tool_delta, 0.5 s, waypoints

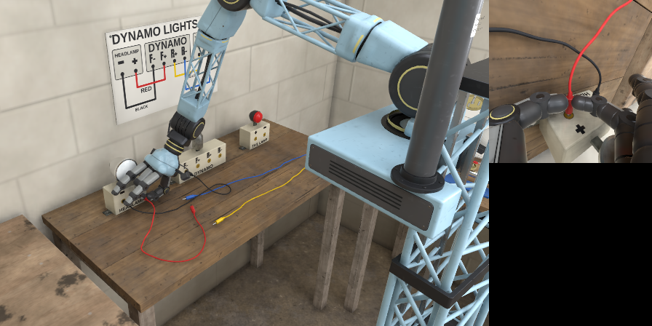R -297 806 1161, -49 79 -36, -46 -59 -66, 3, tips 0 -15 156, 30 94 177, 0 11 159, -30 95 176. Base. Camera 1692, 1 50 87, 100 -3 0

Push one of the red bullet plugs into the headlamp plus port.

R497501503499487497507t500495500i500500500m500504500 B500500500
